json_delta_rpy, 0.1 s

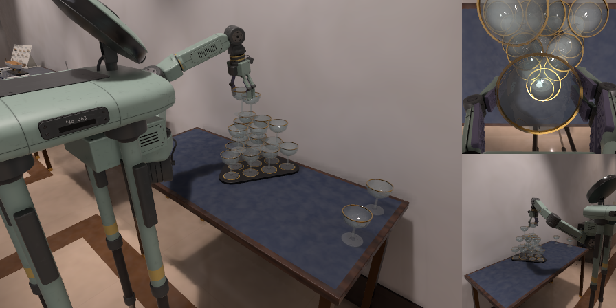R 763 115 372, 17 0 -99, 0 -100 0, 87. Base. Camera -186 -748 714, 64 63 -44, 69 -72 -3

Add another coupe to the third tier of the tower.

{"arm": {"position": {"x": 1.4, "y": -5.2, "z": -4.6}, "grip": 0.64}}
